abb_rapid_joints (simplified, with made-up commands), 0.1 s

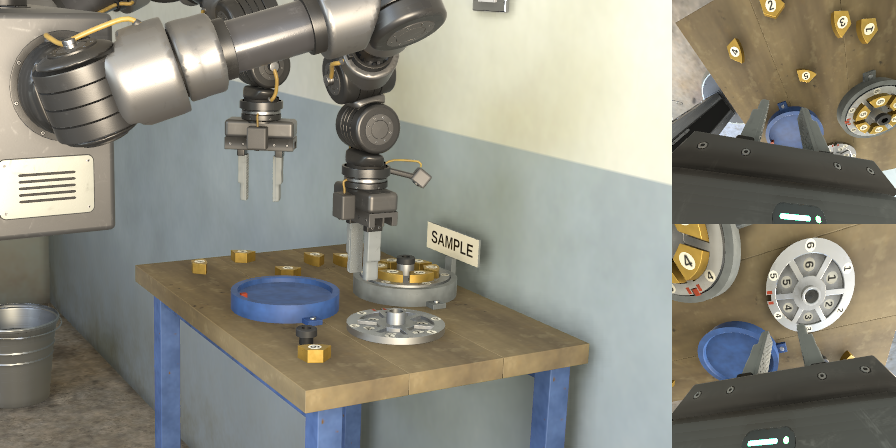R joints 110 19 -123 105 -60 12 -2, 512 -167 83, 0 0 -100, -8 -100 0, 36. L joints 115 13 -112 107 -67 18 -124, 485 99 150, 0 0 -100, 79 -61 0, 42. Torso joints 677. Base. Camera -367 -1484 500, 52 83 -22, 85 -53 3
T_ROB_R: MoveAbsJ [110.4,19.4,-122.9,105.2,-60.1,12.2,-2.3], v10, fine, tool0;
T_ROB_R: g_MoveTo 36.2;
T_ROB_L: MoveAbsJ [114.8,12.8,-112.4,107.5,-67.0,18.1,-124.2], v10, fine, tool0;
T_ROB_L: g_MoveTo 41.8;
Set_torso [676.5];
Set_base [0.0,0.0,0.0];

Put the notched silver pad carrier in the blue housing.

T_ROB_R: MoveAbsJ [109.8,21.0,-124.1,103.6,-59.8,12.1,-5.4], v80, fine, tool0;
T_ROB_R: g_MoveTo 43.3;
T_ROB_L: MoveAbsJ [114.8,12.8,-112.5,107.3,-67.0,18.1,-124.3], v10, fine, tool0;
Set_base [-0.1,0.0,0.0];
